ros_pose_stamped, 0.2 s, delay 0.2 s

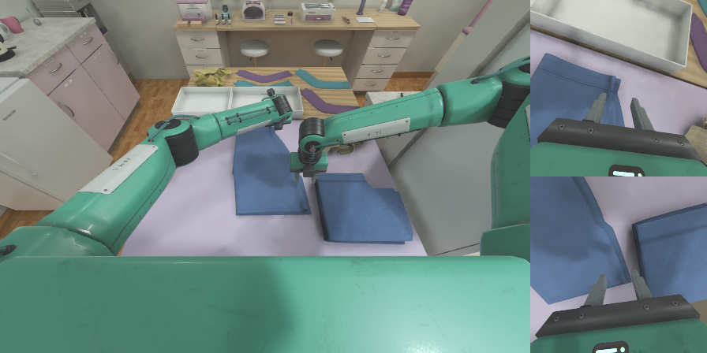R 484 -142 934, -1 -8 -100, -7 -99 8, 45. L 806 -50 900, 56 2 -83, 13 -99 6, 46. Base. Head 0 56. Camera 128 -2 1490, 55 0 -83, 0 -100 0
right_pose: {position: {x: 0.4844, y: -0.1425, z: 0.9341}, orientation: {x: 0.999, y: -0.033, z: -0.004, w: 0.041}}
right_gripper: {position: 0.0455}
left_pose: {position: {x: 0.8065, y: -0.0503, z: 0.8997}, orientation: {x: 0.954, y: 0.070, z: 0.291, w: 0.012}}
left_gripper: {position: 0.0458}
base: {forward: 0.0000, left: 0.0000, turn_left: 0.000}
head: {pan: -0.001, tilt: 0.981}

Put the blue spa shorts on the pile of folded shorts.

right_pose: {position: {x: 0.4924, y: -0.1396, z: 0.9329}, orientation: {x: 0.984, y: -0.173, z: -0.002, w: 0.034}}
right_gripper: {position: 0.0500}
left_pose: {position: {x: 0.7799, y: -0.0219, z: 0.9063}, orientation: {x: 0.947, y: 0.209, z: 0.243, w: 0.014}}
left_gripper: {position: 0.0498}
